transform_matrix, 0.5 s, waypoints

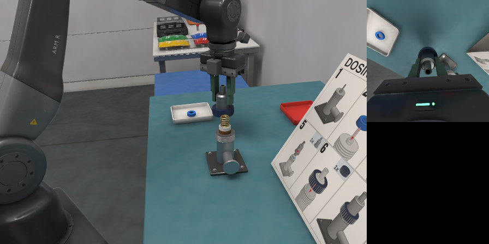R 589 -34 128, -1 0 -100, 13 -99 0, 36. Camera 16 -578 461, 56 70 -45, 76 -65 -7
matrix: 0.992 0.130 -0.009 0.589 0.130 -0.992 -0.003 -0.034 -0.009 0.002 -1.000 0.128; gripper: 0.036

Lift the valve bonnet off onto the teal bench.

matrix: 0.992 0.129 -0.004 0.605 0.129 -0.992 0.000 -0.017 -0.004 -0.001 -1.000 0.047; gripper: 0.026
